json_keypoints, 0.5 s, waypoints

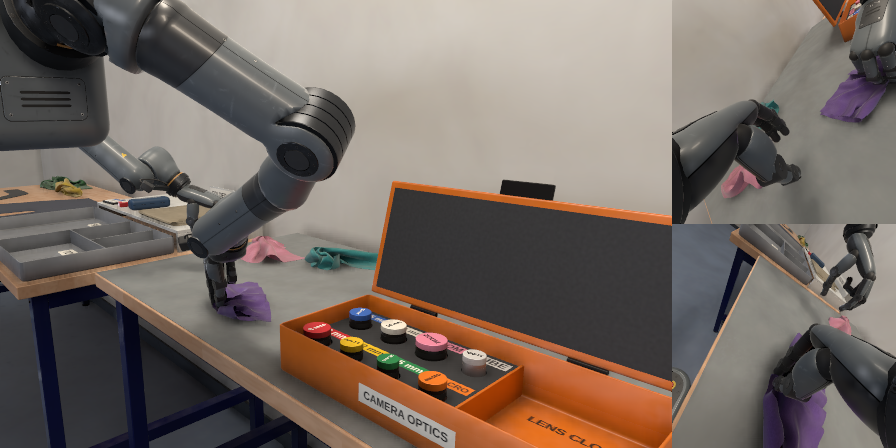R 371 31 17, 1 2 -100, 34 94 2, 0, tips 17 33 123, 24 49 124, 6 47 124, -14 42 57. L 488 240 93, 13 -13 -98, -68 71 -18, 50, tips 17 -14 124, 27 -80 124, 6 -80 125, -13 -40 67. Camera -159 -885 397, 67 71 -21, 73 -68 0
{"right": {"points": [369.3, 29.0, 137.0, 367.2, 21.8, 16.9, 374.1, 40.6, 17.3], "thumb": [16.5, 32.9, 123.2], "index": [23.6, 48.8, 124.4], "middle": [5.6, 47.3, 123.9], "ring": [-13.5, 42.4, 56.7]}, "left": {"points": [472.4, 255.6, 211.5, 464.3, 265.2, 87.2, 511.6, 215.6, 99.8], "thumb": [17.0, -13.7, 124.0], "index": [26.6, -79.8, 124.4], "middle": [5.6, -79.8, 124.6], "ring": [-13.1, -39.9, 66.5]}}

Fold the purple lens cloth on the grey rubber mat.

{"right": {"points": [369.8, 28.3, 154.3, 367.6, 21.0, 34.1, 374.6, 40.1, 34.6], "thumb": [18.5, 45.9, 119.2], "index": [22.7, 40.4, 121.6], "middle": [5.6, 41.6, 121.7], "ring": [-13.3, 42.0, 56.8]}, "left": {"points": [472.6, 255.6, 211.4, 464.3, 265.3, 87.1, 512.0, 215.3, 99.8], "thumb": [17.0, -13.6, 124.0], "index": [26.8, -80.0, 124.3], "middle": [5.6, -79.1, 124.1], "ring": [-13.1, -39.9, 66.6]}}
